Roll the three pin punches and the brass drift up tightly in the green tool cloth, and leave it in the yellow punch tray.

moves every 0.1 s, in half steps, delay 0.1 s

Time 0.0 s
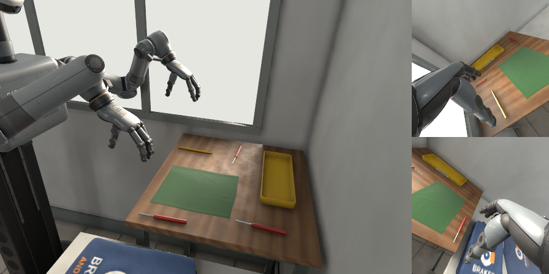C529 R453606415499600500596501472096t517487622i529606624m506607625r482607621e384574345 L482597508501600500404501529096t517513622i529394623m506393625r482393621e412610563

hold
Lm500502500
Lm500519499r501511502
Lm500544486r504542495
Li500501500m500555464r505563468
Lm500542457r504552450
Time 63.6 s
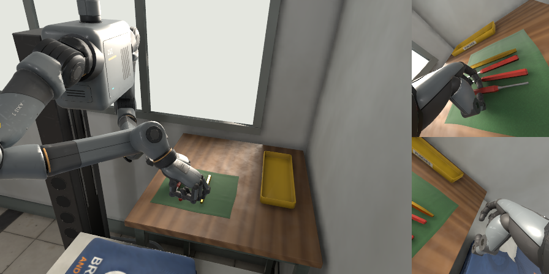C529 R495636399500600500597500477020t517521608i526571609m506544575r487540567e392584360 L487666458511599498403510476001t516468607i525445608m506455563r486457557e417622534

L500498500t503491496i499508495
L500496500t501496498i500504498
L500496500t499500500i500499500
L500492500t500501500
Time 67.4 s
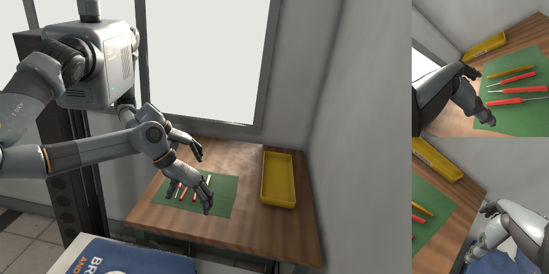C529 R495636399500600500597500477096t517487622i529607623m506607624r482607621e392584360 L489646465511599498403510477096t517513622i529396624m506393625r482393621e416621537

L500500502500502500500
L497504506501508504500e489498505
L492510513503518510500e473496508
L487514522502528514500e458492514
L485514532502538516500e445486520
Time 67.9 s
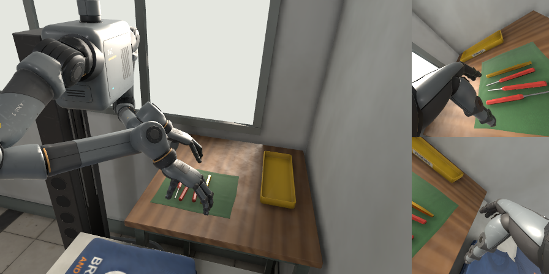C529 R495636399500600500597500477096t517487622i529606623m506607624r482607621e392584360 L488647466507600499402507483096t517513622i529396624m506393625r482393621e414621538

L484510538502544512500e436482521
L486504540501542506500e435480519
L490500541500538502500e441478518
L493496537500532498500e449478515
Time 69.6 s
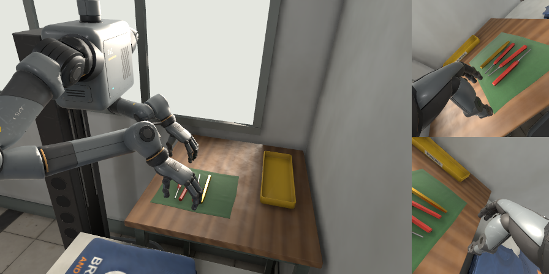C529 R488641408500600500598500478071t517505624i527590625m506594625r483595621e388587364 L484651480500600501405500532072t517495624i528408625m506405625r483406621e392614545

R444532567500496500500t500514500i499489500m500488500r501489500 Lt500484500i499512500m500512500r501512500
R448532563t500511500i499489500m500488500r501489500e476518527 Li499512500m500512500r501512500
R456528556t500509500m500488500r501488500 Li499512500m500512500r501512500
R463522545t500501500i499494500m500489500r501488500 Lt500499500i499507500m500511500r500505500
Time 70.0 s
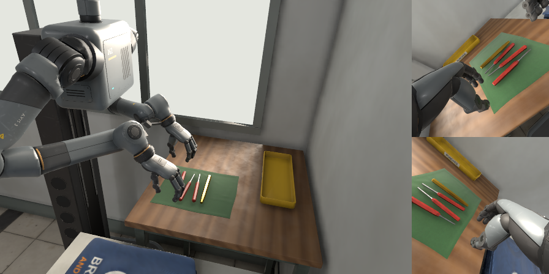C529 R476648423501600500598499480042t517519624i526576625m506580625r484581621e381592371 L484651480500600501405500532042t517479624i526421625m506420625r485421621e392614545

R473516533502498502500t500502500i500496500m500494500r501494499 Lt500498500i499506500m500505500r500505500
R483510522t500501499m500499499r500496499 Lt500500499i500502500m500500499r500503500
R493506509t501509498i500494499m500499499 Lt501493498i500505499m500501499
R498502502500500500500t500501500i500499500m500499500r500499500 Lt500499500i500502500m500501500
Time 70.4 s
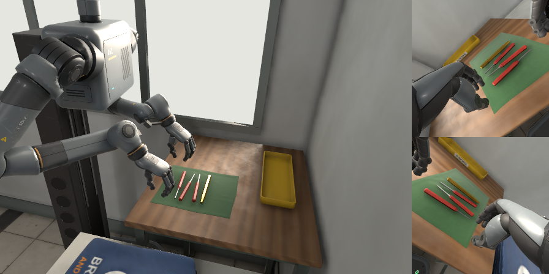C529 R469651431500600500598500481030t517523623i526569625m506570624r485570621e378595375 L484651480500600501405500532030t517476623i526430625m506429624r485430621e392614545

R500500500t500504499i500497499m500497500 Lt500494499i500504499m500503500
Rt499498501i500502500m500499500 Lt500490498i500506498m500504499
Ri500502500 Lt500502500i500499500m500501500
Rm500501500 Lm500499501
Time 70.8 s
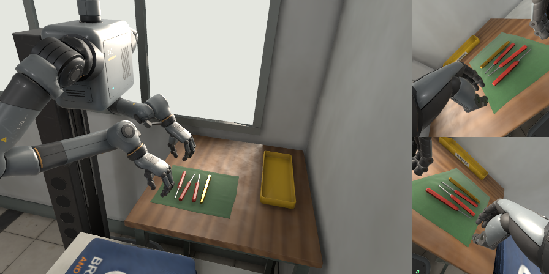C529 R469651431500600500598500481024t517527623i525566624m506568624r485569621e378595376 L484651480500600501405500532020t517470622i525435624m506432624r485430621e392614545

R500500498t500499500 Lt500508502
hold
R500502498
hold
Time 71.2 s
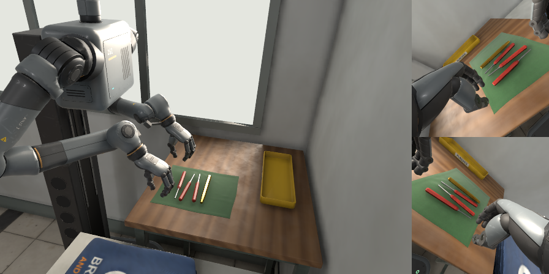C529 R469651431500600500598500481028t517525624i525569625m506569624r485569621e378595375 L484651480500600501405500532027t517475623i525432624m506431625r485430621e392614545

R500500500
hold
R502512502500498500500 L498512500
R504532503500496500500 L496534499498500500500
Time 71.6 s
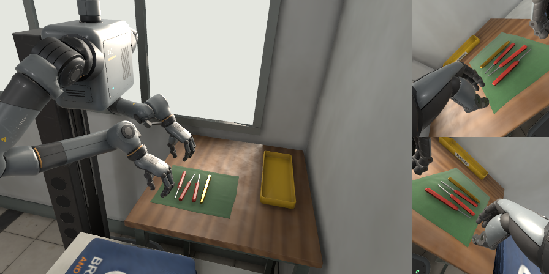C529 R469652431500600500598500481028t517525623i526569625m506569624r485569621e378595375 L484651480500600501405500532028t517476624i525432624m506431625r485430621e392614545

R504544503500496500500 L498546500
R504544503500496500500 L498546500
R502538502 L498538500
R500528502e506502499 L498528500
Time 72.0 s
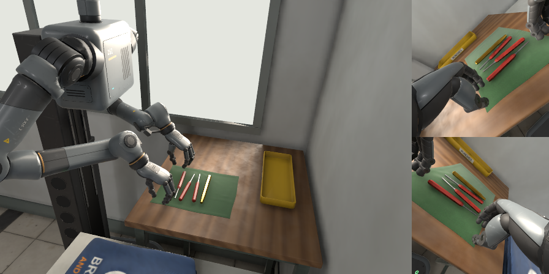C529 R470661432500600500599500484028t517525623i526569625m506569624r485569621e379596376 L483660480500600500405500532028t517476624i525432624m506431625r485430621e392613546

R500516500e505500497 L500516500
R500508500 L500508500
Li500499500
hold
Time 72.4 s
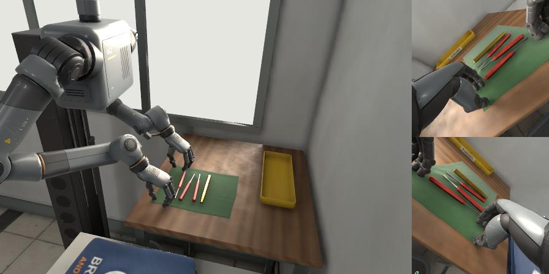C529 R470663432500600500599500484028t516525623i526569625m506569624r485569621e380597376 L483662480501600500405501531028t517476624i525432624m506431625r485430621e392613546

hold
R500508498t501505500i500496500m500496500r500496500 Lt500495500i500504500m500505500r500505500
R502506498 L504506499
R507506497i500496500m500496500r500496500 L506506499t500495500m500505500r500505500
R508506497t501504500i500495500m500496500r500496500 L508506499t500495500i500504500m500505500r500505500
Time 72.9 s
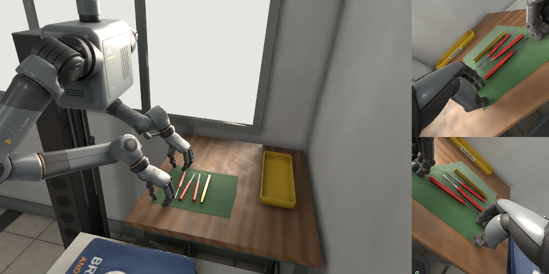C529 R470663432500600500599500484022t516527623i525566625m506566624r486566621e381597376 L484662480500600500405500531021t517473624i525435624m506435624r486435621e392613545

R508506497t500504500m500496500r500496500 L508504499i500504500m500505500r500505500
R508506497i500496500m500496500r500496500 L508506499t500495500i500504500m500505500r500505500
R507504497t500504500i500495500m500496500r500496500 L508506499t500495500i500504500m500505500r500505500
R507504495t500504500m500496500r500496500 L508506499t500495500i500504500m500505500r500505500
